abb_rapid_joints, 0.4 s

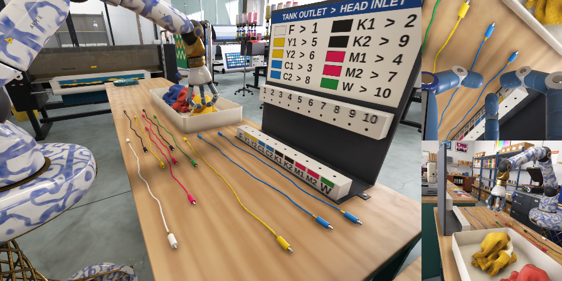R joints -16 39 -8 78 5 56 3, 627 106 965, 13 0 -99, 99 8 13, 24, tips 0 -20 133, 17 10 132, -17 10 133. Torso joints 528. Base. Camera 297 -583 1190, 41 80 -44, 88 -47 -3
MoveAbsJ [-16.2,39.3,-8.0,77.7,4.6,56.2,3.2], vmax, fine, tool0;
g_MoveTo 23.6;
Set_thumb [0.0,-20.0,132.8];
Set_index [17.0,9.7,132.4];
Set_middle [-17.1,10.0,132.6];
Set_torso [528.4];
Set_base [0.0,0.0,0.0];

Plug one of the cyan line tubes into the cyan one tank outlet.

MoveAbsJ [-15.5,42.2,-7.8,74.1,4.9,56.9,2.8], vmax, fine, tool0;
g_MoveTo 23.9;
Set_thumb [0.0,-19.6,133.0];
Set_index [17.5,9.9,132.8];
Set_middle [-17.4,10.0,132.8];
Set_base [0.1,0.1,0.0];
